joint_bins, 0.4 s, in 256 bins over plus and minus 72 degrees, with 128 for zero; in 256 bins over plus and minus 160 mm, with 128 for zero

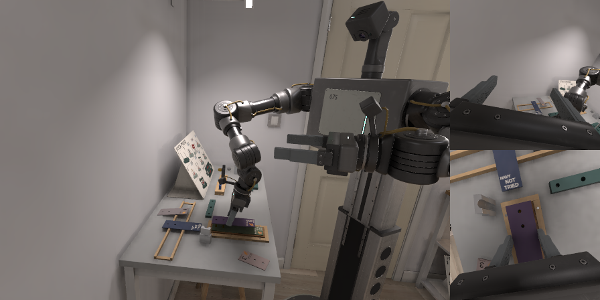R joints 79 14 -118 105 -71 -33 30, 464 -160 62, 26 -13 -96, -45 -89 0, 51. L joints 29 42 3 135 -59 -13 -94, 519 207 471, 68 -73 -7, -73 -68 1, 110. Torso joints 895. Base. Camera 813 582 593, -37 -88 -29, -93 37 5

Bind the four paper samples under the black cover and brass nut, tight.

125 128 127 124 131 126 125 93 128 128 128 128 128 128 128 255 128 128 128 128
